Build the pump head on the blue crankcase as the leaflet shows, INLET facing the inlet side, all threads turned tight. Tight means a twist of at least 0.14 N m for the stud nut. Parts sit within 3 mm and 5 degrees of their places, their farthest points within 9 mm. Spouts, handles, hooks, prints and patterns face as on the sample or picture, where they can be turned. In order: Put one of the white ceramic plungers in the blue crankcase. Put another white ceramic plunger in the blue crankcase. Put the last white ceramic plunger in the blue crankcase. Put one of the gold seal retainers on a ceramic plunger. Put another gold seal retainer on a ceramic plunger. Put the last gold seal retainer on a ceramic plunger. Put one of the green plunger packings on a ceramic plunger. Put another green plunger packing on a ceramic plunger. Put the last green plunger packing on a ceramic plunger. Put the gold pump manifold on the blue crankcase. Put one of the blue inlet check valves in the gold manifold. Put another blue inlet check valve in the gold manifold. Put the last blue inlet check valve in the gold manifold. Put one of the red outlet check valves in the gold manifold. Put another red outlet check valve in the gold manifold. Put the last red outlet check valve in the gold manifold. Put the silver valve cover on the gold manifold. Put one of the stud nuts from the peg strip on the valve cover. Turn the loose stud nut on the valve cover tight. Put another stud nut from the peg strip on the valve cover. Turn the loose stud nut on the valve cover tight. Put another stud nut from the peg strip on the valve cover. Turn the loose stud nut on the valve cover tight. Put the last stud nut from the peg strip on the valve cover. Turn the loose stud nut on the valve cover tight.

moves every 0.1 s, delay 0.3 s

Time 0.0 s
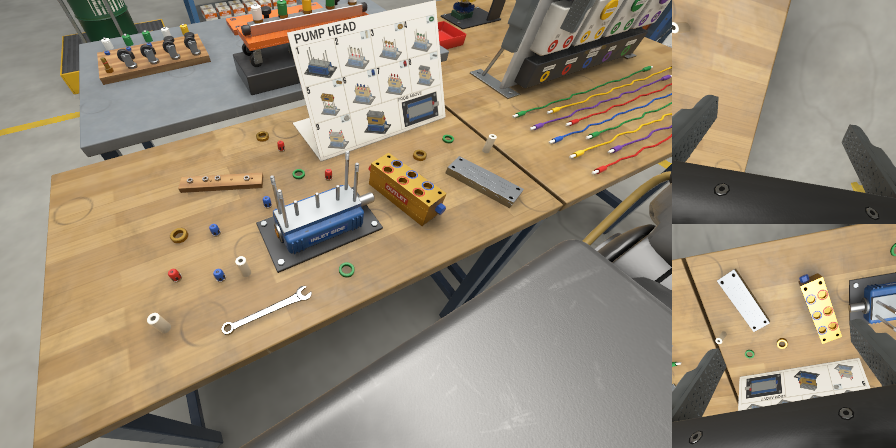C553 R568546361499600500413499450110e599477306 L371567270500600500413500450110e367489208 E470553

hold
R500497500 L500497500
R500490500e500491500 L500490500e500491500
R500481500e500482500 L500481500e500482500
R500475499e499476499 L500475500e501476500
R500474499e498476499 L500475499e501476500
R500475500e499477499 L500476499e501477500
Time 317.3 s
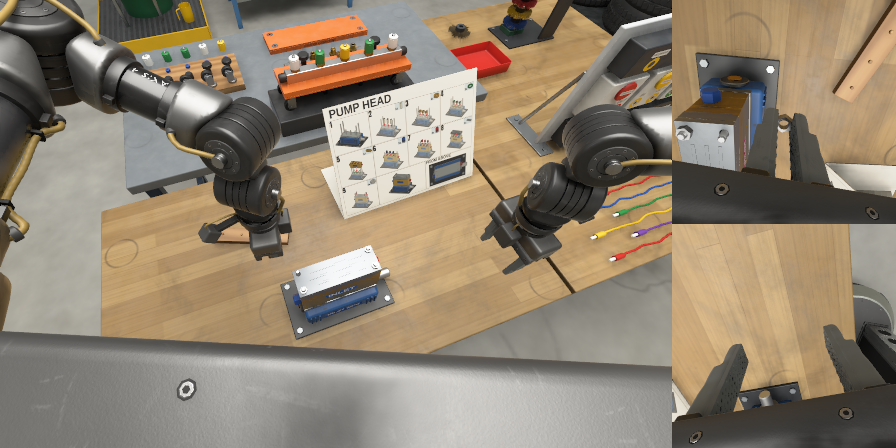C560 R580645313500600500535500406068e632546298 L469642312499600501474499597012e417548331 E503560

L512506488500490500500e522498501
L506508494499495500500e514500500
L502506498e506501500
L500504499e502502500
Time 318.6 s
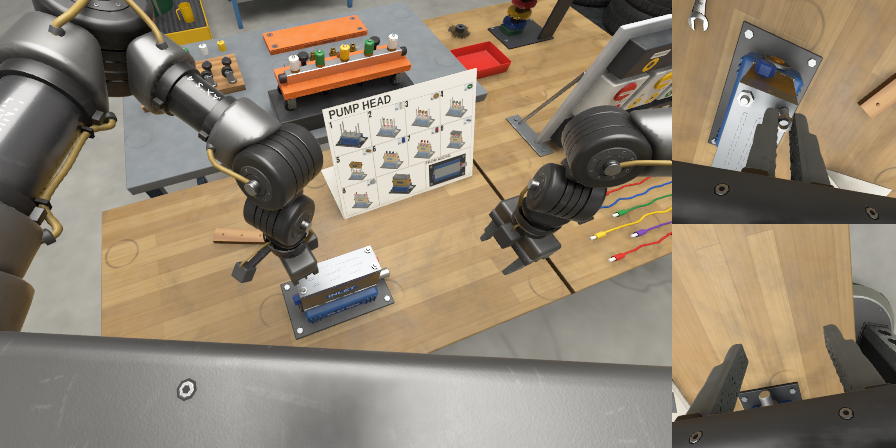C560 R580646313500600500535500406068e632547298 L479644303500600500449500586012e435546333 E503560

L500506500
L500506500
L500506500
L500507500
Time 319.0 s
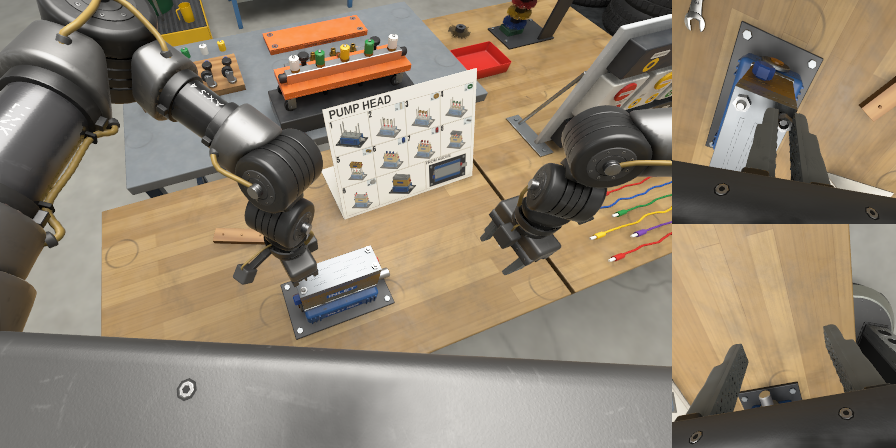C560 R581646313500600500535500406068e632547298 L479646303500600500449500586012e435548333 E503560

L500500500
hold
hold
hold
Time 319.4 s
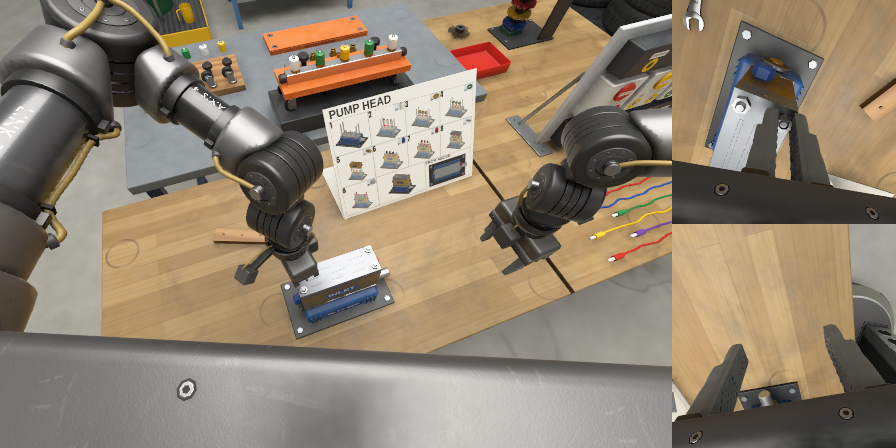C560 R581646313500600500535500406068e632547298 L480647304500600500449499586012e435549333 E503560

hold
hold
L500500500500524500500
L500500500501549500500
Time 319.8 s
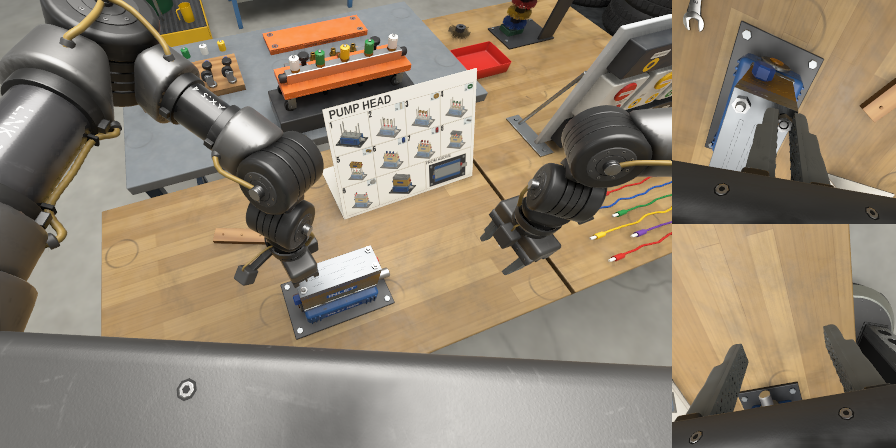C560 R581646313500600500535500406068e632547298 L480647303500600500449500586012e435549333 E503560

L500500500500562500500e501496501
L500500500500563500500
L500500500500563500500
L500500500500563500500
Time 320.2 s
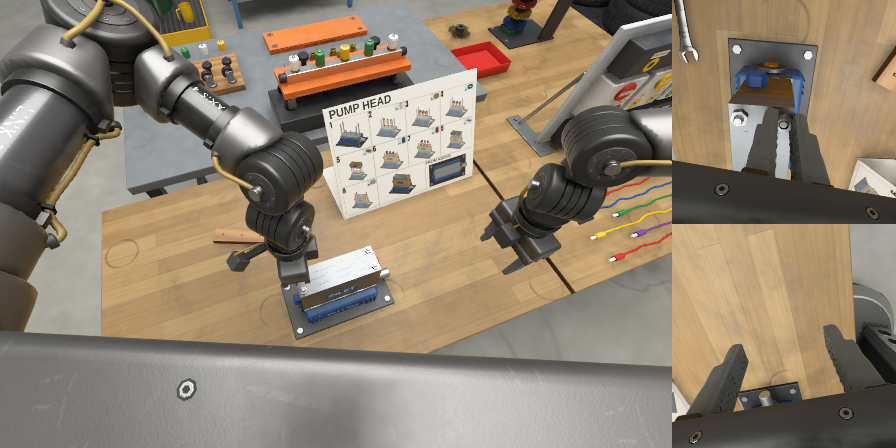C560 R581646313500600500535500406068e632547298 L479647303500600501491499600012e435549333 E503560

L500500500500564500500
L500500499501564501500
L499500499501563501500e506492500
L499500499500564501500
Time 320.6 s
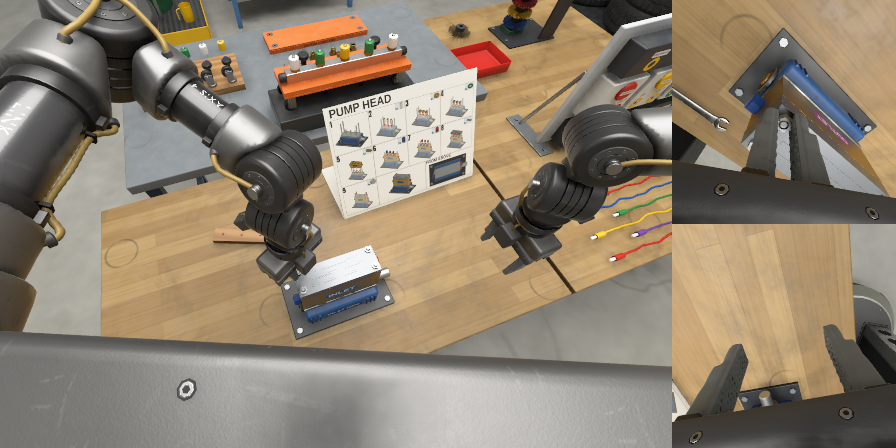C560 R581645313500600500535500406068e632547297 L480646303500600500572500570012e435548333 E503560

L499500499500564501500
L499500499500563501500e503496500
L499500499500564501500
L499500499500564501500
